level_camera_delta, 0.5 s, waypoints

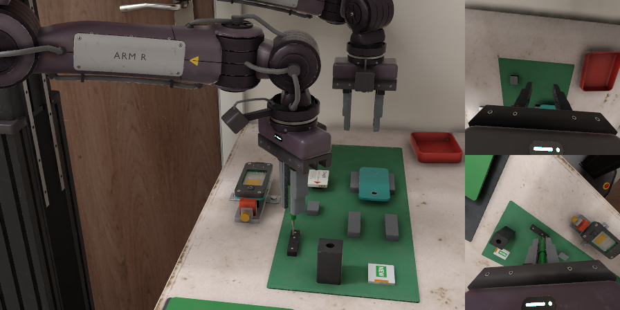R 71 429 749, 0 100 0, -49 0 87, 13. L 224 431 1039, 0 100 0, 98 0 -20, 42. Base. Camera 496, -2 42 91, 100 4 0

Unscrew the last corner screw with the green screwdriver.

R496499501500500501487 L499500500499500500500 B500500500
